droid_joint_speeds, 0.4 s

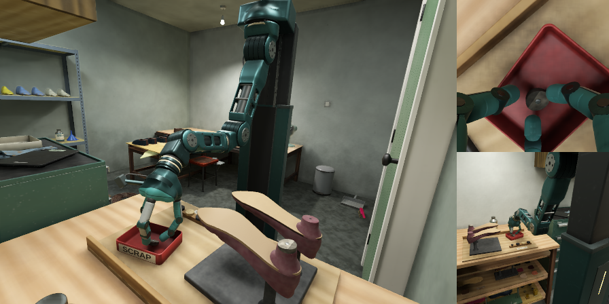R joints 10 19 79 20 -46 149, 609 -61 49, 26 -4 -96, -94 -22 -25, 32, tips 0 -24 152, 22 12 153, -21 12 152. Torso joints 622. Base. Camera 949 278 373, -89 -40 -24, -42 91 5

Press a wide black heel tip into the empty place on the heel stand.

[0.20, -0.24, 0.70, 0.32, -0.60, -0.42, 0.69, 0.000, -0.006, 0.000, 0.005, 0.003, 0.000, -0.005, 0.003, 0.000, 0.000, 0.000, 0.000, 0.000]
